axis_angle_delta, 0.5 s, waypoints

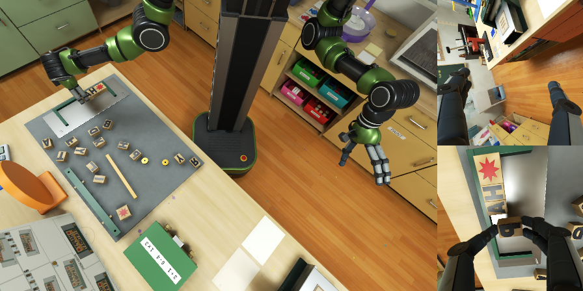R 104 -707 70, 0 1 -100, 73 68 1, 35, tips 0 -26 145, 12 26 147, -12 26 146. L 495 294 302, 77 14 -62, -61 -9 -78, 126, tips 0 75 145, 12 -74 147, -12 -74 147. Base. Camera 679 -203 869, -41 10 -91, 2 99 10

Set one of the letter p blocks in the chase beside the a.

right position: -0.1 -0.3 0.0; rotation: -0.51 0.11 0.85 1.4; gripper: 2.1; thumb: 0.0 1.0 -0.2; index: 0.0 -0.9 -0.2; middle: 0.0 -0.8 -0.2
left position: 0.0 0.0 0.0; rotation: -0.66 0.72 0.23 0.1; index: 0.0 0.0 0.0; middle: 0.0 0.0 0.0
base: 0.0 0.0 0.0
